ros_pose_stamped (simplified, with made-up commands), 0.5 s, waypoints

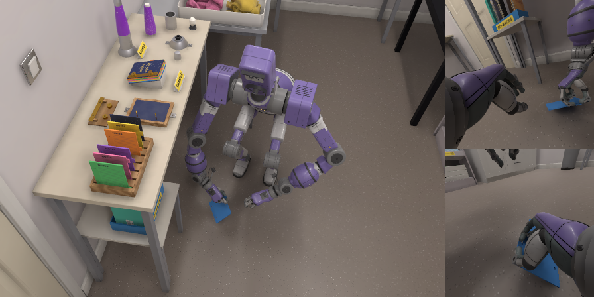R 300 -100 69, -37 50 -78, 80 60 0, 7, tips 18 31 107, 19 61 108, 6 44 63, -10 43 56. L 392 54 235, 6 -43 -90, -71 62 -34, 24, tips 15 -27 125, 24 -66 126, 6 -66 125, -10 -40 66. Base. Camera 1500 251 2012, -61 -20 -77, -32 95 2
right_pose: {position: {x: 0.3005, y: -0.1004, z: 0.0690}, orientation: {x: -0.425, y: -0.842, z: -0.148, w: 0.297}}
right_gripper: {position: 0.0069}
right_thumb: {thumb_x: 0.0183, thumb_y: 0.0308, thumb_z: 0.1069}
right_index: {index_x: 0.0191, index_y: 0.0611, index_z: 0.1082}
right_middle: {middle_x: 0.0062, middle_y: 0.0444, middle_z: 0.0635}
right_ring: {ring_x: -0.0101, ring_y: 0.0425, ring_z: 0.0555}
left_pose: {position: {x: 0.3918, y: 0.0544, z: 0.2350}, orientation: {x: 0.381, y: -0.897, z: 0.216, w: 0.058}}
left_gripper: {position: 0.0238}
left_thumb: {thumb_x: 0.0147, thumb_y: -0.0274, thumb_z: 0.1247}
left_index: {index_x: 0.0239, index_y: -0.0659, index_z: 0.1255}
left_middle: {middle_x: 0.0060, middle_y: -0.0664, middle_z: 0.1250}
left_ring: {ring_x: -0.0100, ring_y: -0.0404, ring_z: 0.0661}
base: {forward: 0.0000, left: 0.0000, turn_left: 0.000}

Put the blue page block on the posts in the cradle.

right_pose: {position: {x: 0.2891, y: -0.0858, z: 0.0898}, orientation: {x: -0.412, y: -0.815, z: -0.180, w: 0.367}}
right_gripper: {position: 0.0006}
right_thumb: {thumb_x: 0.0182, thumb_y: 0.0373, thumb_z: 0.1033}
right_index: {index_x: 0.0201, index_y: 0.0526, index_z: 0.1035}
right_middle: {middle_x: 0.0062, middle_y: 0.0444, middle_z: 0.0634}
right_ring: {ring_x: -0.0101, ring_y: 0.0422, ring_z: 0.0562}
left_pose: {position: {x: 0.3724, y: 0.0289, z: 0.1853}, orientation: {x: 0.338, y: -0.904, z: 0.258, w: 0.046}}
left_gripper: {position: 0.0240}
left_thumb: {thumb_x: 0.0148, thumb_y: -0.0272, thumb_z: 0.1248}
left_index: {index_x: 0.0232, index_y: -0.0660, index_z: 0.1255}
left_ring: {ring_x: -0.0100, ring_y: -0.0403, ring_z: 0.0665}
base: {forward: -0.0001, left: 0.0000, turn_left: 0.000}
